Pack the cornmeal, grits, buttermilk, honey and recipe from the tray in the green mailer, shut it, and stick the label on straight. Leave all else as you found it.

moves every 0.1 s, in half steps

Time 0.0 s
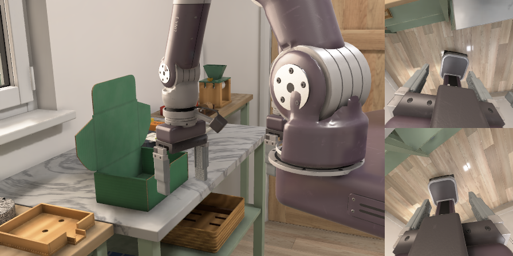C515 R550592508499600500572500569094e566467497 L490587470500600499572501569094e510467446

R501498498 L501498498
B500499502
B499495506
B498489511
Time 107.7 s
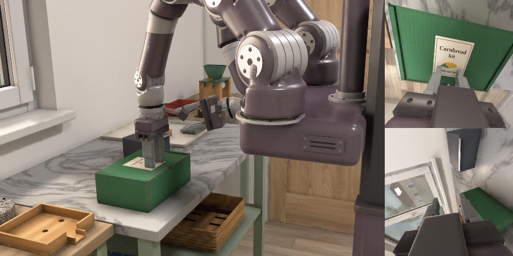C515 R485582592406525523523597489050e525502592 L470601545501600499544500590036e493485516

hold
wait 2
R498498499
hold
hold
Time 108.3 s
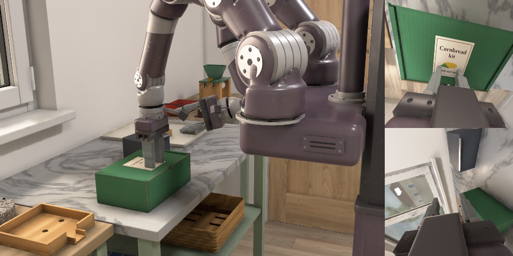C515 R485582593406525523523597489050e524502592 L470601545501600499544500590036e493485516

hold
L501486498501500498540
L501464498501500498540
R502498497 L501438498500500500530
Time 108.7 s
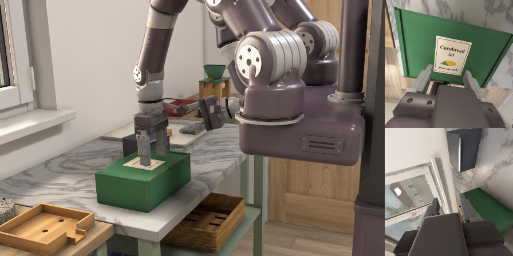C515 R485582593406525523523597489050e524502592 L469596545501600499544500590080e494483515

L504424498
L503418500
L501424498
L500440497
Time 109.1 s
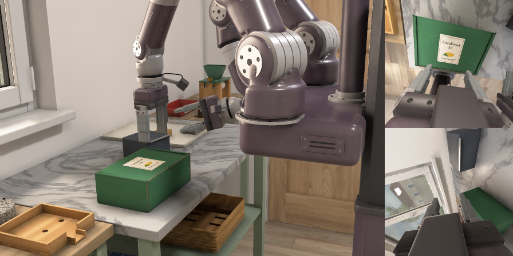C515 R485582592406525523523597489050e524502592 L470580545501600499544500590080e499472510

L500456497
L501476498
hold
hold
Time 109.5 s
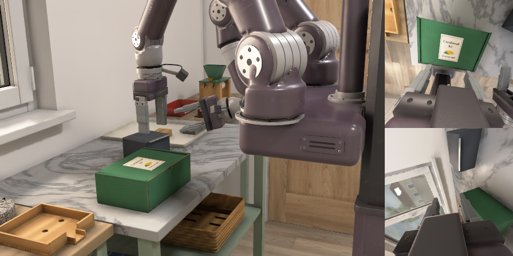C515 R485582593406525523523597489050e524502592 L470576545501600499544501590080e500469507

hold
hold
hold
L500498497
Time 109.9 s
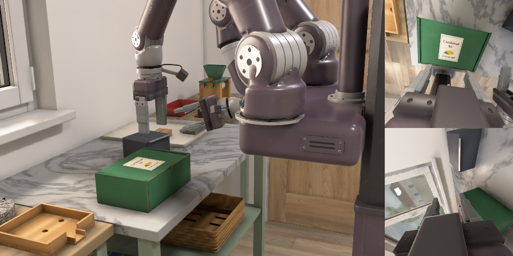C515 R485582592406525523523597489050e524502592 L470576545501600499544501590080e500469508

hold
hold
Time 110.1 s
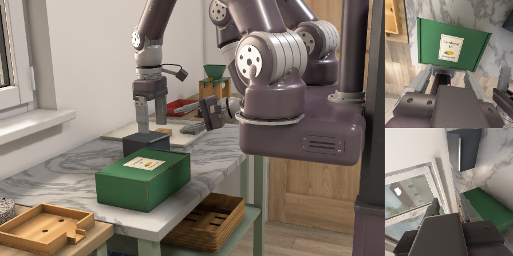C515 R485582593406525523523597489050e524502592 L469576545501600499544501590080e500469507

hold
hold
hold
hold
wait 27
done
